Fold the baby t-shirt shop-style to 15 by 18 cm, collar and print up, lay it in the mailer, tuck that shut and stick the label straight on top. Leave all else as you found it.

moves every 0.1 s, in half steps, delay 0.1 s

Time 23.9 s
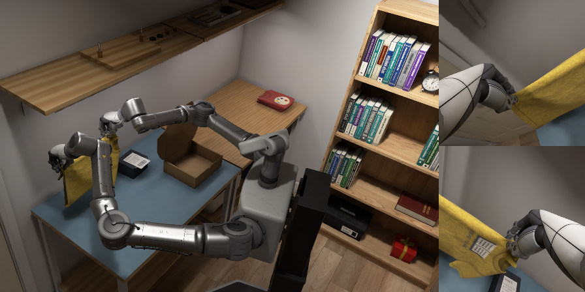C537 R404767603487599507412486545000t519551631i528563635m506561635r489557631e507746633 L374767544487599506588514454000t519450631i521436636m506440635r489445631e446749456

Rt503525486 Lt503473485
Rt503525486 Lt503473485
Rt503525486 Lt503473485
Rt503525486 Lt503473485
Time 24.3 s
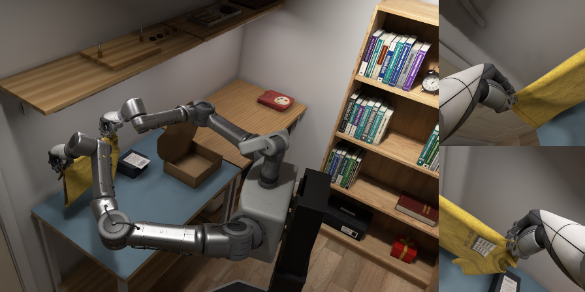C537 R404767603487599507412486545000t519551631i528563635m506561635r489557631e507746633 L374767544487599506588514454000t519450631i521436636m506440635r489445631e446749456

Rt503525486 Lt503473485
Rt503525486 Lt503473485
Rt503525486 Lt503473485
Rt503525486 Lt503473485
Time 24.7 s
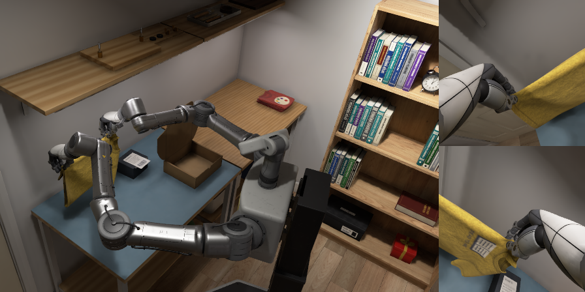C537 R404767603487599507412486545000t519551631i528563635m506561635r489557631e507746633 L374767544487599506588514454000t519450631i521436636m506440635r489445631e446749456

Rt503525486 Lt503473485
Rt503525486 Lt503473485
Rt503525486 Lt503473485
Rt503525486 Lt503473485
Rt503525486 Lt503473485
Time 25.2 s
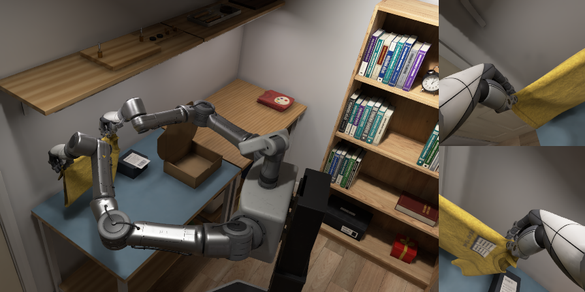C537 R404767603487599507412486545000t519551631i528563635m506561635r489557631e507746633 L374767544487599506588514454000t519450631i521436636m506440635r489445631e446749456

Rt503525486 Lt503473485
R512502495t503525486 L512504493t503473485
R522510490t503525486 L522512488t503473485
R529516486500502500500t503525486 L530516484t503473485
R530516484t503525486e508510509 L530516484502498499500t503473485
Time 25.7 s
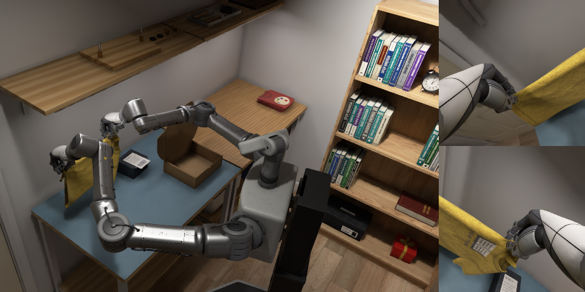C537 R406768602487599507412486545000t519551631i528563635m506561635r489557631e508747634 L376768543487599506588514454000t519450631i521436636m506440635r489445631e446750454

R529520486t503525486e511508512 L530520484t503473485
R531522486t503525486 L530522484t503473485
R532524484t503525486 L532524482t503473485e504518472
R532524482500500500500t503525486 L532524482499500502500t503473485e504518472
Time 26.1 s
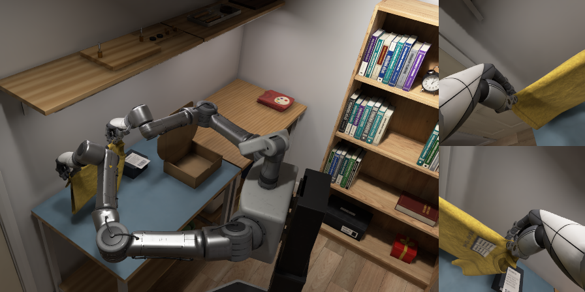C537 R413773599487599507412486546000t519551631i528563635m506561635r489557631e511749638 L383773540487599507588514455000t519450631i521436636m506440635r489445631e446755446

R534528483t503525486 L535530481t503473485e504520474
R536532484501500502500t503525486 L535534481t503473485
R534532483t503525486 L535532481502500501500t503473485
R535536481t503525486 L537534482t503473485
